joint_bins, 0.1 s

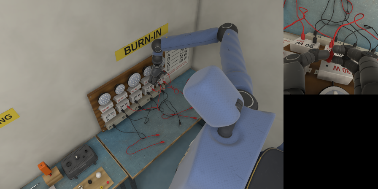R joints 97 67 -110 101 -72 -6 32, 730 -557 279, 12 -5 -99, -2 100 -5, 5, tips 0 -15 158, 15 13 160, -15 13 161. Torso joints 917. Base. Camera 8 395 1424, 47 -50 -73, -78 -61 -8

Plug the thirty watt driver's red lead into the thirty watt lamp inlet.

128 127 128 127 128 128 127 0 128 128 128 128 128 128 128 128 128 128 128 128 128
